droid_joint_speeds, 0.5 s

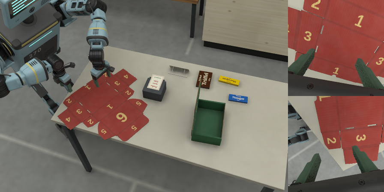R joints 130 29 -101 115 -81 81 -5, 424 -89 145, 0 0 -100, 100 -1 0, 70. L joints 141 12 -127 80 -57 68 53, 561 86 140, -3 0 -100, 1 -100 0, 90. Torso joints 402. Base. Camera 1571 -583 1445, -44 43 -78, 76 64 -7

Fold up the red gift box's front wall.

[0.00, 0.00, 0.00, 0.00, 0.00, 0.00, 0.00, 0.37, 0.00, 0.00, 0.00, 0.00, 0.00, 0.00, 0.00, 0.19, 0.000, 0.011, 0.106, -0.144]
